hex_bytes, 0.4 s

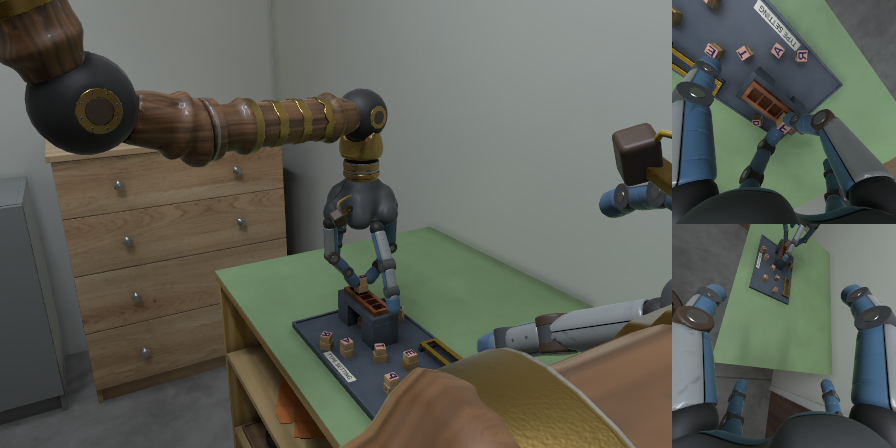R 219 210 324, -5 64 77, 100 3 4, 195, tips 0 -110 179, 109 0 179, 0 109 179, -109 0 179. L 38 401 850, 0 100 1, -92 0 -40, 10, tips 0 14 178, 116 0 177, 0 -16 178, -116 0 177. Camera 508, -1 34 94, 100 1 0

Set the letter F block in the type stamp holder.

8008008008008008000008008008008008008008008008008008008007FB80686B7FC80281DFFF800800800800800800800800800800800800
